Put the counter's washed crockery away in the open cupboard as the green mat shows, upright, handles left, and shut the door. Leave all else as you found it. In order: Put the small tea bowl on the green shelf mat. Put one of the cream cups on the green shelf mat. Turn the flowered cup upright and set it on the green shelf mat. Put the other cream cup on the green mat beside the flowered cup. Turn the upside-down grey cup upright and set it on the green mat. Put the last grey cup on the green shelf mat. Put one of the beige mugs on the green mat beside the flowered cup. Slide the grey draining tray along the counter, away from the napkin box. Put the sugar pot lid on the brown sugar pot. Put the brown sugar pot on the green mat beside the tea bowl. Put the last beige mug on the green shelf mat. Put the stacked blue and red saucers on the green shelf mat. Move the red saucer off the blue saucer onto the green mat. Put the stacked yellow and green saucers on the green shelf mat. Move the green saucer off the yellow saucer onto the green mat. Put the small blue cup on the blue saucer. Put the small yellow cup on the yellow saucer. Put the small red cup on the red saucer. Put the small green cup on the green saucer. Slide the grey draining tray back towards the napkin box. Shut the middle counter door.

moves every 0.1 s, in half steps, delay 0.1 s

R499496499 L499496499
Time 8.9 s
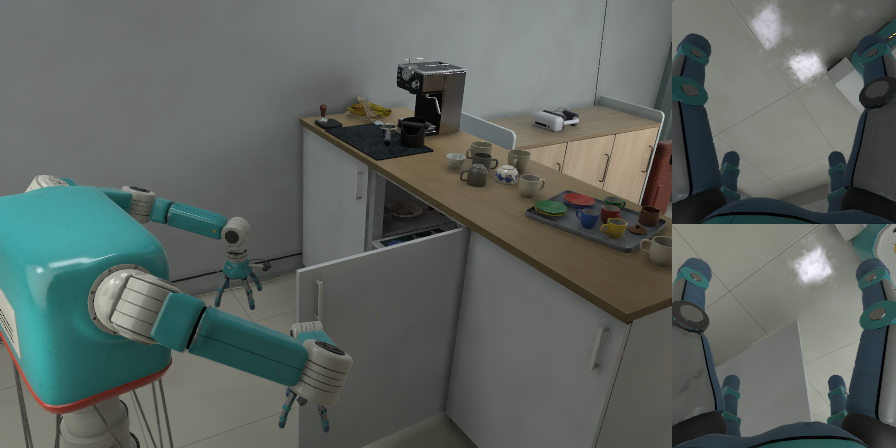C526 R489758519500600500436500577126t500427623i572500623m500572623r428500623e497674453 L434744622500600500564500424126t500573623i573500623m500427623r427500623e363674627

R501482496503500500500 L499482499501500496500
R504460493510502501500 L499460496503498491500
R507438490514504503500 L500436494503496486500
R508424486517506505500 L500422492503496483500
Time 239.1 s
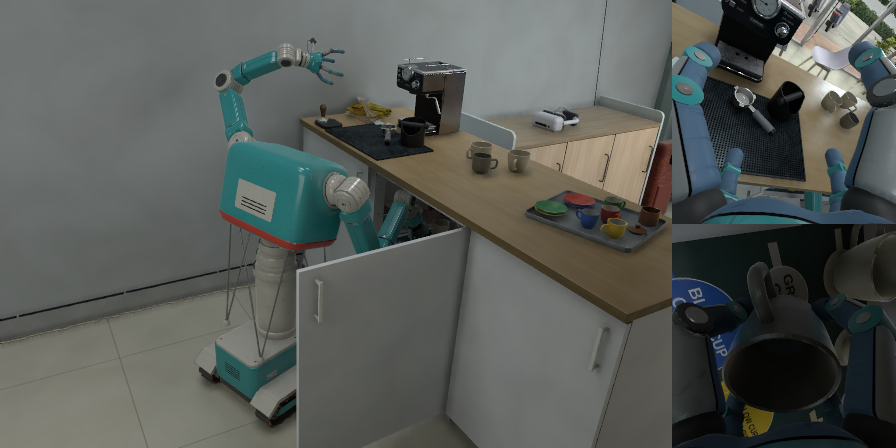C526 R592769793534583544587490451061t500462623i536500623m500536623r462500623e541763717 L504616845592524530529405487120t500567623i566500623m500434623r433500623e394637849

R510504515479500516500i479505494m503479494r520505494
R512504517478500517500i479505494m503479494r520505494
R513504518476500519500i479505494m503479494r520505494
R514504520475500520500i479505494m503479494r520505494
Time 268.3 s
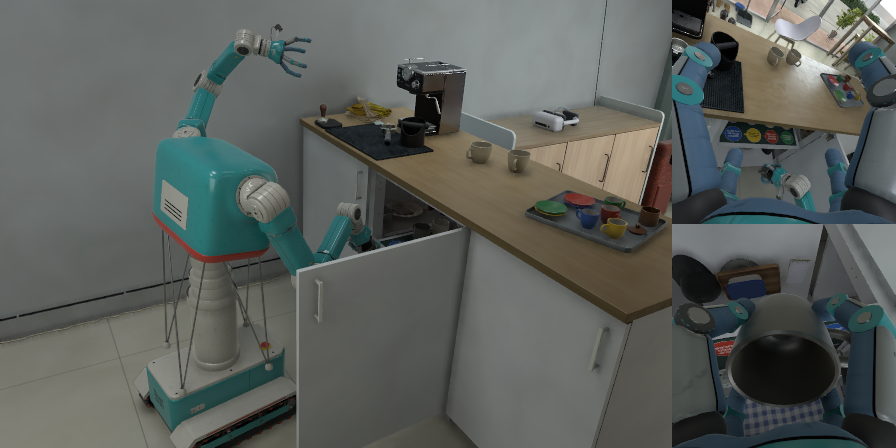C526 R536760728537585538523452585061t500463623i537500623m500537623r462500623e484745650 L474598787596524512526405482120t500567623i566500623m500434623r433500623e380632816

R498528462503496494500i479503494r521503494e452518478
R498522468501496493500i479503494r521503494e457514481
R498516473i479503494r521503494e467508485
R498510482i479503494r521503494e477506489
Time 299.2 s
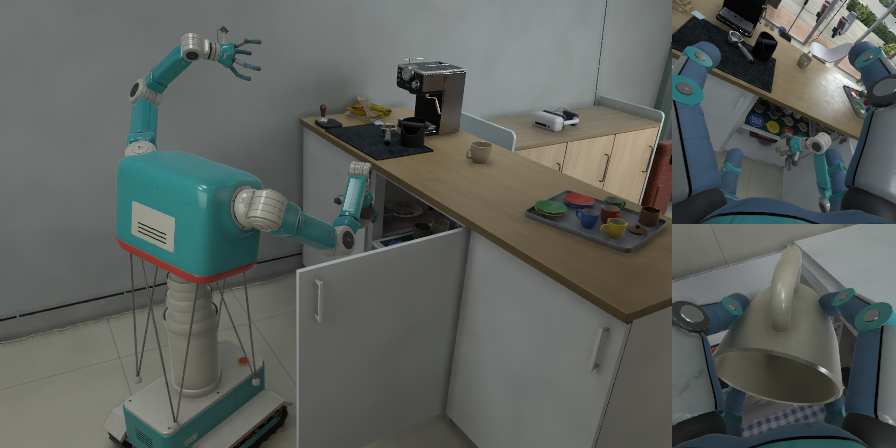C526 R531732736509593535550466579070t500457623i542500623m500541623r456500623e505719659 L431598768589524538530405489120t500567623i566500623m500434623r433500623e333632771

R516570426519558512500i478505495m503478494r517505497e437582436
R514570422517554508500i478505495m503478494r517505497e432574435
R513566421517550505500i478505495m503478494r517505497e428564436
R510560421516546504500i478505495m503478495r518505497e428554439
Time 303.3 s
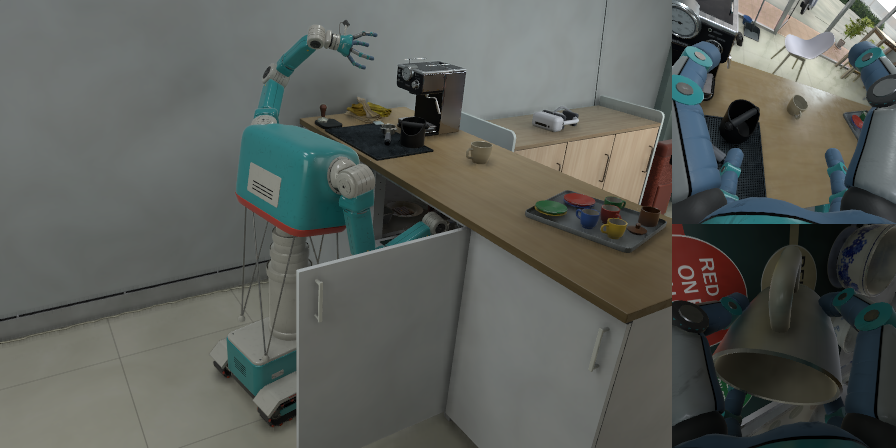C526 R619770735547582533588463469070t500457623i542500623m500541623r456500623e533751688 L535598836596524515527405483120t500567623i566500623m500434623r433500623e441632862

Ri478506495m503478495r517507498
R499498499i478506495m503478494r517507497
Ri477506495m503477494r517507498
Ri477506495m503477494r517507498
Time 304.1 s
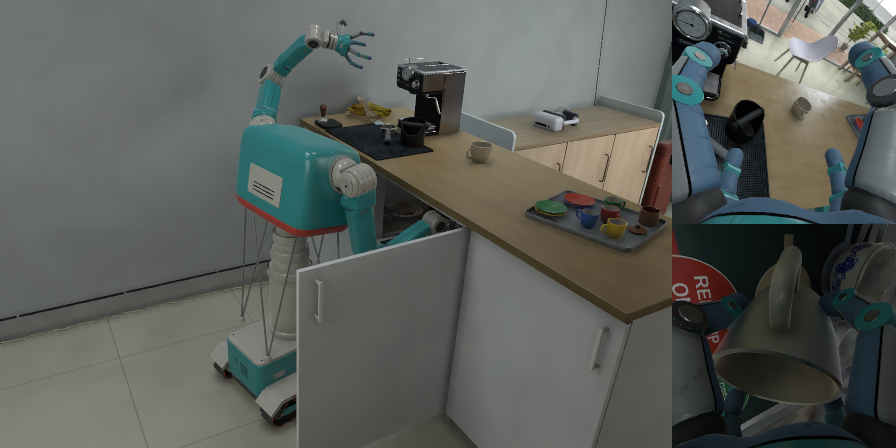C526 R619769738546582534588463471070t500457623i542500623m500541623r456500623e533751689 L533598837596524517527405483120t500567623i566500623m500434623r433500623e438632862

R500496500499500501500i478506495m503478495r517507498 B500500500
R503498503492502506500i478506495m503478495r517507498
R509500508485502510500i478507495m503478495r517507498
R512500511478502515500i477507495m503478495r517507498
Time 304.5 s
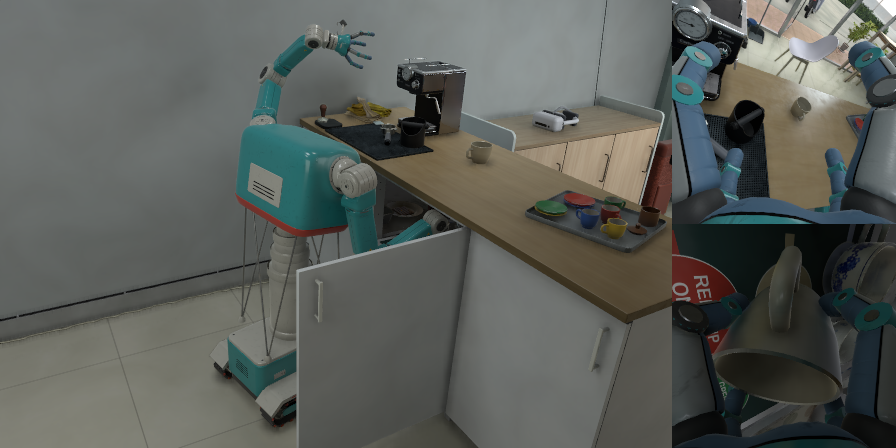C526 R619770738545584532589464471070t500457623i542500623m500541623r456500623e535751690 L533598837596524517527405483120t500567623i566500623m500434623r433500623e438632862

R513500513473504519500i477507495m503478495r517507498
R516500515469504520500i477507495m503478495r517507498
R516502515469504520500t500510499i478507495m503477494r517507498
R516502515469504520500i478507495m503478494r517507498
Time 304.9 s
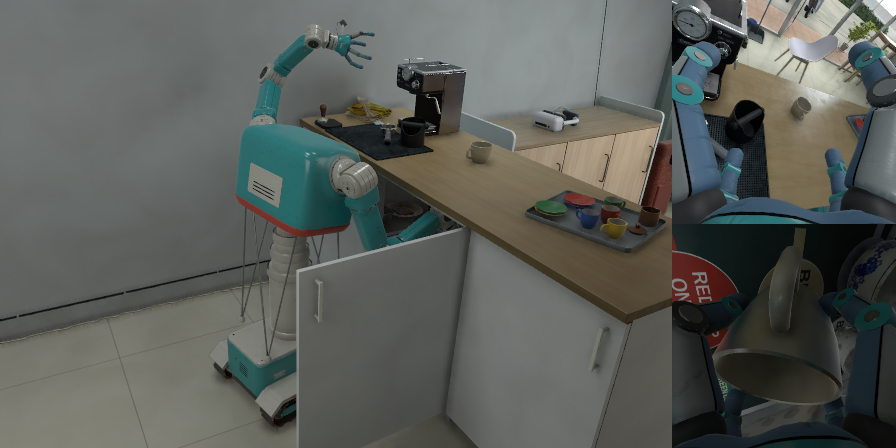C526 R622771741533593514592471476070t500457623i542500623m500541623r456500623e546747698 L533598837596524517527405483120t500567623i566500623m500434623r433500623e438632862

R514502514469504520500i478507495m503478495r517507498
R516502515469504520500i477507495m503478495r517507498
R516502515469504520500i477507495m503478494r517507497
R517502517469504520500i478507495m503478494r517507497
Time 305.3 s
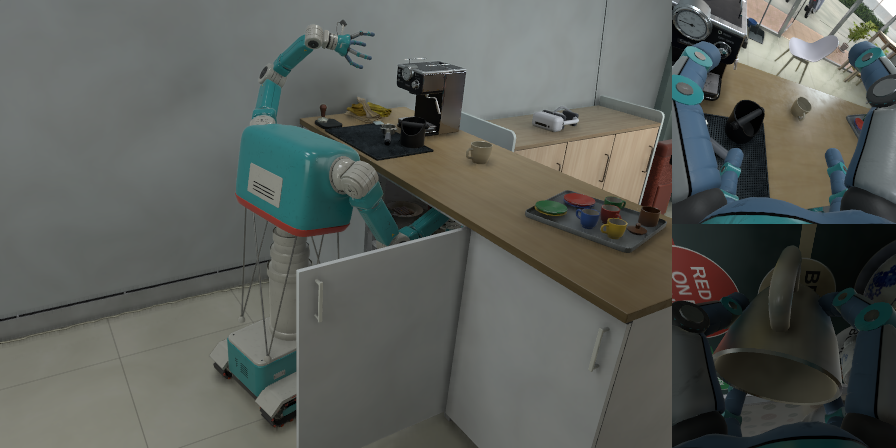C526 R625772743519598491596480479070t500457623i542500623m500541623r456500623e559740707 L532598837596524517527405483120t500567623i566500623m500434623r433500623e438632862

R517504514471504519500i478507495m503478494r517507497
R516508512473502516500i478507495m503478494r516507497
R513510510479502513500i478507495m503478494r516507497
R510510507487502510500i478507496m503478495r516507498
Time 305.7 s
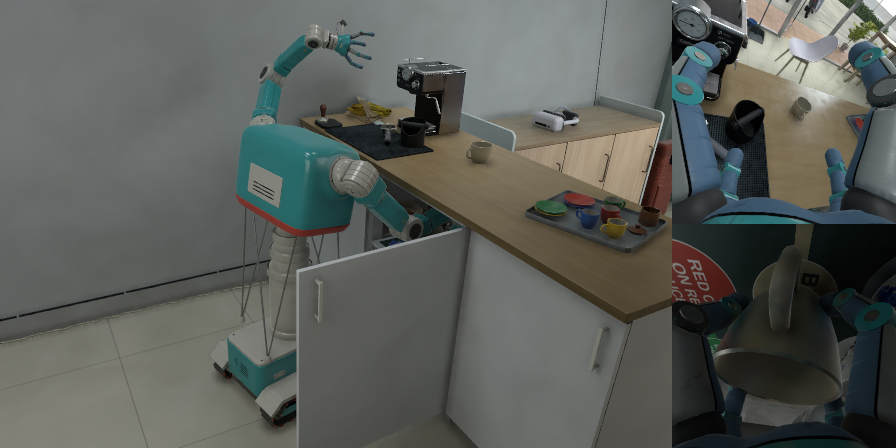C526 R628774746504595469597489480070t500457623i542500623m500541623r456500623e570728717 L533598837596524517527405483120t500567623i566500623m500434623r433500623e438632862

R506510503493502504500i478507495m503478494r516507498
R501508501i478507495m503478494r516507498
R500504500500500500500i477507494m503478494r516507498
Ri477507495m503478495r516507498
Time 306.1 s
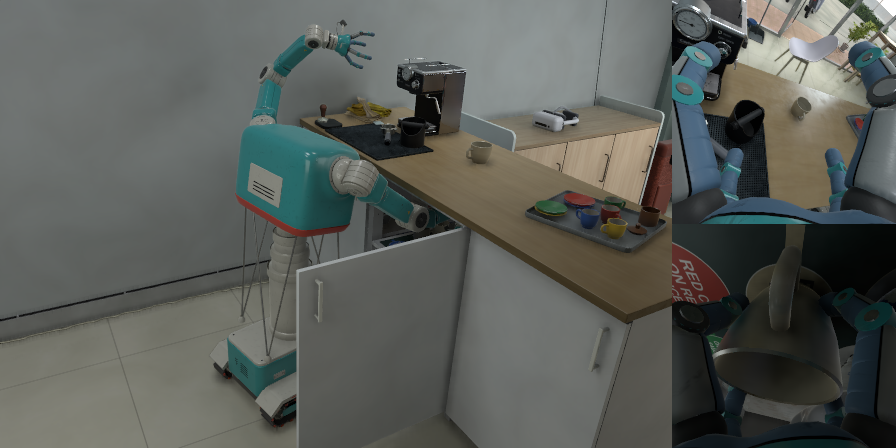C526 R630777747500593462597492479070t500457623i542500623m500541623r456500623e574721721 L533598837596524517527405483120t500567623i566500623m500434623r433500623e438632862

R499498499i477507495m503478494r516507498
Ri479507495m503478495r516507498
Ri478507495m503478494r517507498
Ri478507495m503478494r516507498
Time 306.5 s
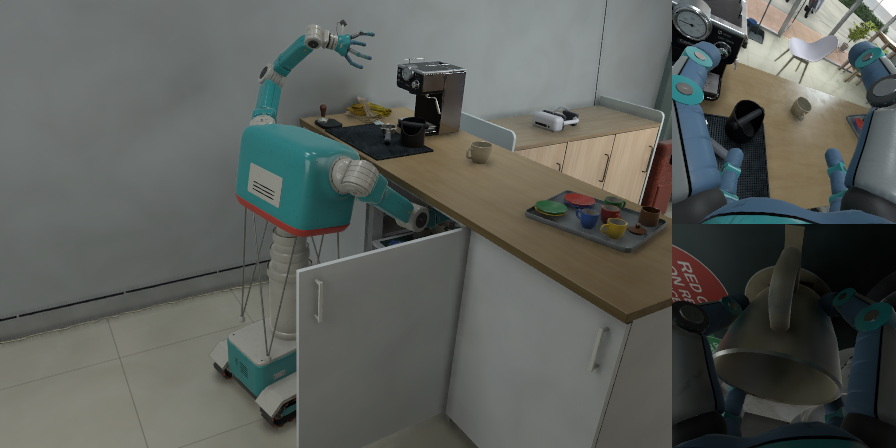C526 R630777747500593462598492479070t500457623i542500623m500541623r456500623e574721721 L532598837596524517527405483120t500567623i566500623m500434623r433500623e438632862

R499502499i478507495m503478494r516507498
R499504499i478507495m503478494r517507498
R500496500i478507495m503478495r517507498
Ri479507496m503478495r517507498
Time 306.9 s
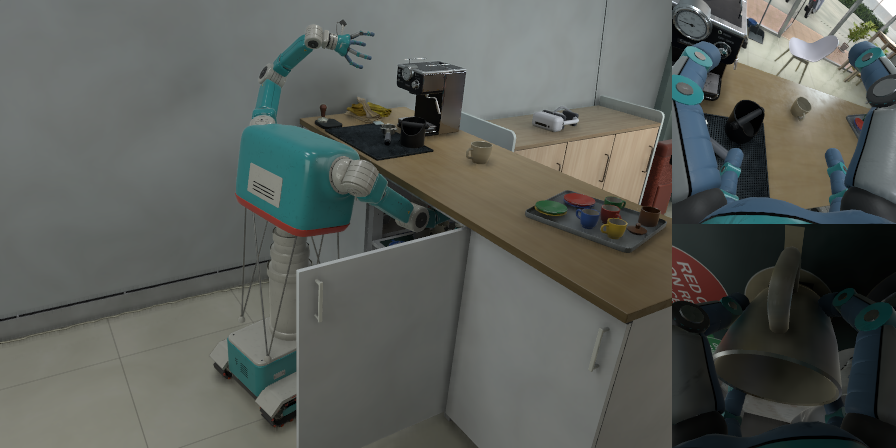C526 R630777747500593462598492479070t500457623i542500623m500541623r456500623e574721721 L532597837596524517527405483120t500567623i566500623m500434623r433500623e438632862

Ri479507496m503479495r517507498
R499496499i479507496m503478495r517507498
Ri478507495m503478495r517507498
Ri477507495m503478495r517507498
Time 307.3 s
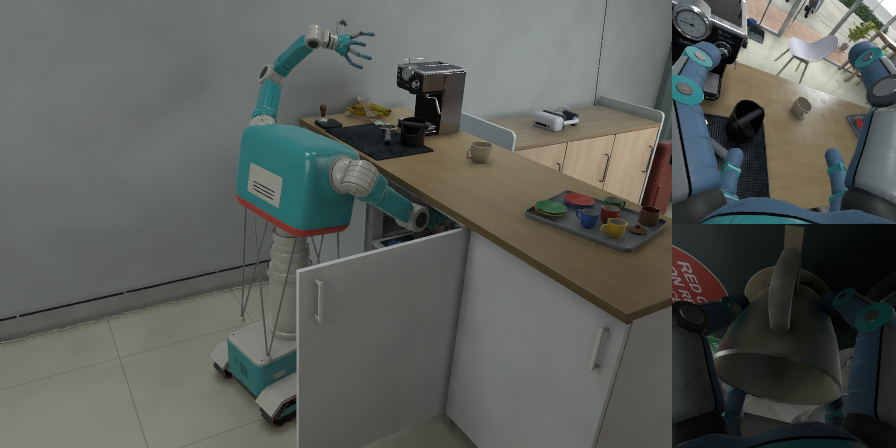C526 R630777747500593462598492479070t500457623i542500623m500541623r456500623e574721721 L532598837596524517527405483120t500567623i566500623m500434623r433500623e438632862

Rt500508499i482503497m503482496r513503499
Rt500503500i493502499m501493499r505502500
Rt500499500i501500500m500501500r499500500
Rt500498500i502500500m500502500r498500500
R499498499t500497500i503500500m500503500r497500500
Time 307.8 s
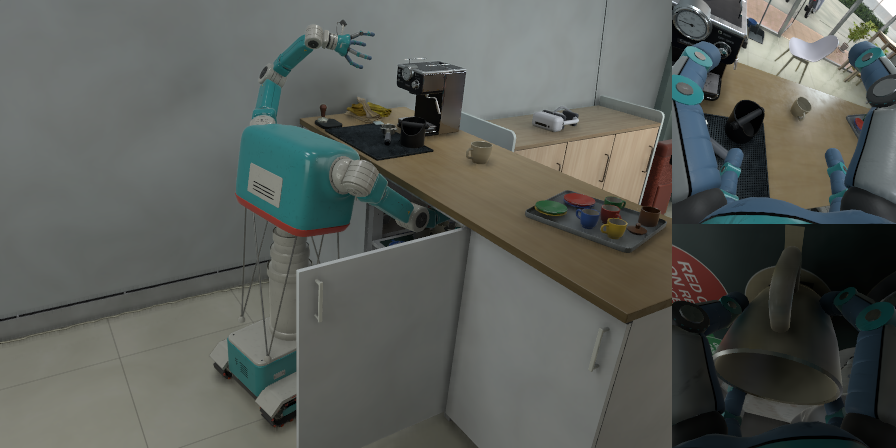C526 R630777747500593462598492479073t500456623i544500623m500543623r455500623e574721721 L532598837596524517527405483120t500567623i566500623m500434623r433500623e438632862

Rt500496500i504500500m500503500r496500500
Rt500490500i511500500m500513500r489500500
Rm500512500r491500500
Rt500493500m500509500r494500500
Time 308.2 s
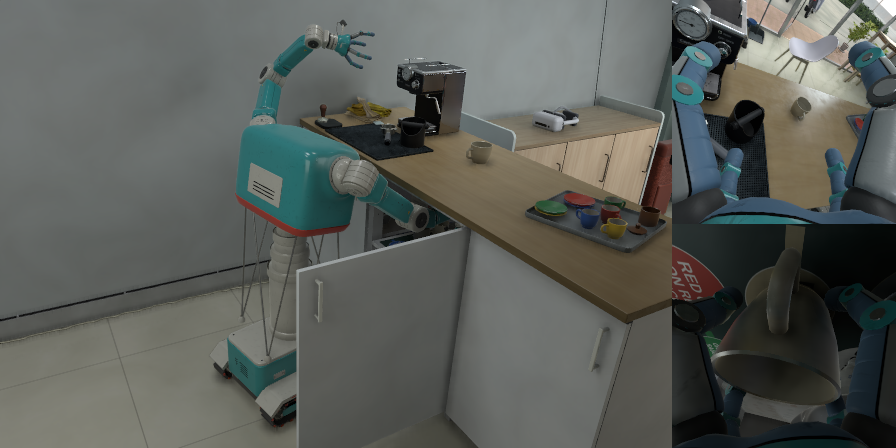C526 R630777747500593462598492479087t500449623i550500623m500550623r448500623e574721721 L532598837596524517527405483120t500567623i566500623m500434623r433500623e438632862

hold
hold
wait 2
R500496500504498496500
R499494499508498489500
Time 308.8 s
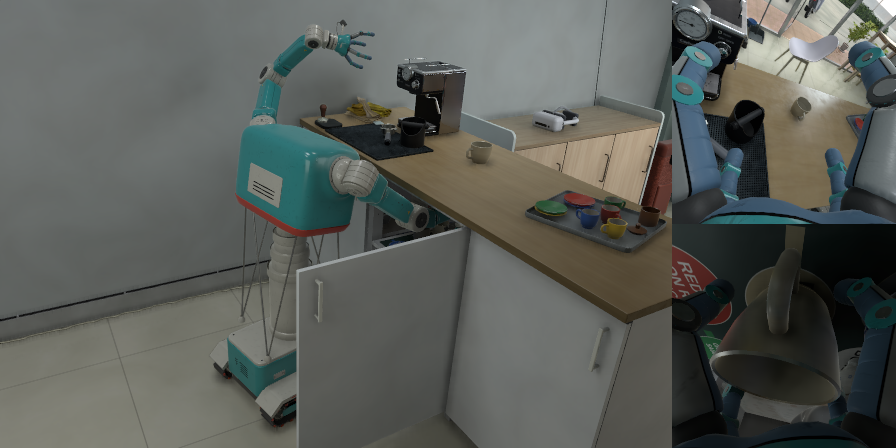C526 R630777747500593462598492479097t500444623i555500623m500555623r445500623e574721721 L532598837596524517527405483120t500567623i566500623m500434623r433500623e438632862

R496494499515496481500
R496494499519496477500
R497494497519494474500
R497492497521494473500
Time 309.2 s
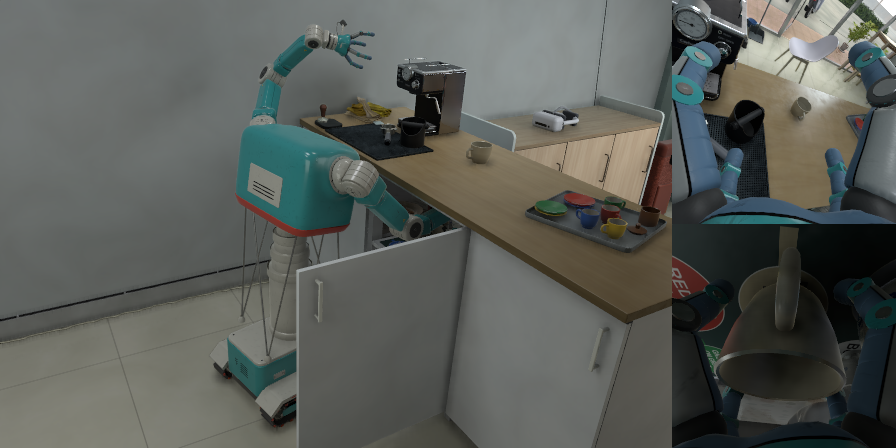C526 R630777747512595472596482480097t500444623i556500623m500555623r445500623e568730716 L532598837596524517527405483120t500567623i566500623m500434623r433500623e438632862

R494492497521494473500
R496492496522494471500
R497492497522496474500
R496490499524496476500
